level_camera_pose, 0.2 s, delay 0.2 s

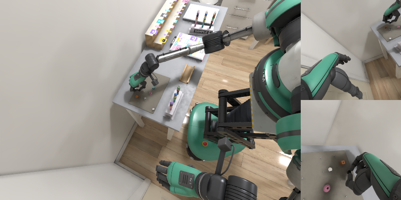R -140 712 375, -1 100 -1, -95 -1 -30, 1, tips 18 34 106, 19 57 108, 6 44 67, -10 41 60, -22 41 54. L 42 521 -38, 0 100 0, 98 0 -22, 96, tips 15 12 123, 21 -106 124, 4 -106 125, -13 -107 122, -28 -104 102. Base. Camera 1537, -9 92 39, 100 10 0
R465678344499600499405499470001t500500500i500500500m500500500r500500500l500500500 L511630241500600500598500478096t500500500i500500500m500500500r500500500l500500500 B500500500

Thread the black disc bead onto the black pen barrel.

R477666341499600499404499471000t500502498i500498499r500499500
